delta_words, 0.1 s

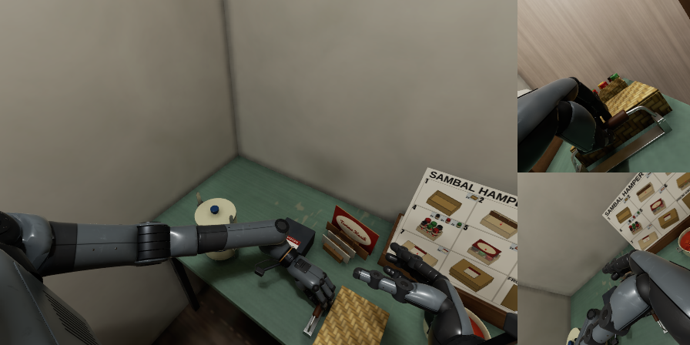R 186 380 215, -63 19 75, 75 41 52, 96, tips 17 -13 122, 29 106 123, 6 107 125, -18 107 121. L 156 764 316, 41 83 -38, -64 56 53, 12, tips 17 -33 123, 25 -61 124, 6 -61 125, -14 -60 122. Base. Camera 1627, -2 65 76, 100 3 0

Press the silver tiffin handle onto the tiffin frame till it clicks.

R right 0t500500500 L right 0 tipaway 0 close 12t504465484i499517493m500512495r500506498 B500500500
